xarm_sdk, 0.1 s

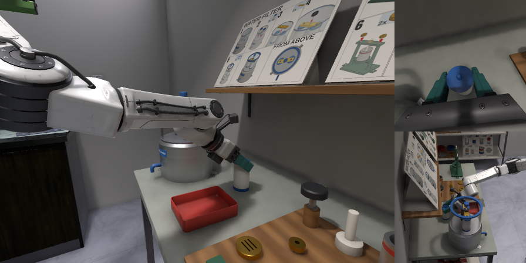R 945 -214 87, 75 -12 -65, -16 -99 0, 51. Camera 522 -630 321, 52 83 -22, 84 -53 -3
arm.set_servo_cartesian([944.9, -213.6, 87.0, -180.0, -49.7, -9.4])
arm.set_gripper_position(461)

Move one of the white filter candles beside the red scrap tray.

arm.set_servo_cartesian([944.8, -214.3, 89.6, -180.0, -49.8, -9.4])
arm.set_gripper_position(371)
